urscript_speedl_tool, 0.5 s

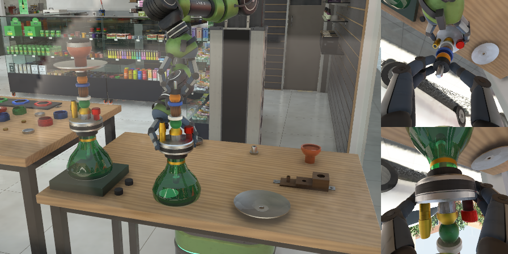R -47 401 1079, 25 62 -75, 95 0 31, 94, tips 0 -54 145, 12 58 146, -12 57 146. L -38 238 1080, -12 98 -19, 98 14 12, 26, tips 0 18 146, 12 -25 147, -12 -25 146. Base. Camera 1277, 0 31 95, 100 0 0

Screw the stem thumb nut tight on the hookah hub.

speedl(in_tool([0.000, 0.000, 0.000, 0.00, 0.00, 0.00]), a=5) # right
rq_move(95) # right
set_thumb([0.000, 0.000, 0.000]) # right
set_index([0.000, 0.003, -0.001]) # right
set_middle([0.000, 0.000, 0.000]) # right
speedl(in_tool([-0.005, 0.001, 0.000, 0.31, 0.24, 1.72]), a=5) # left
rq_move(240) # left
set_thumb([0.000, -0.023, -0.010]) # left
set_index([0.000, 0.022, -0.006]) # left
set_middle([0.000, 0.020, -0.005]) # left
set_base([0.000, 0.000, 0.000])
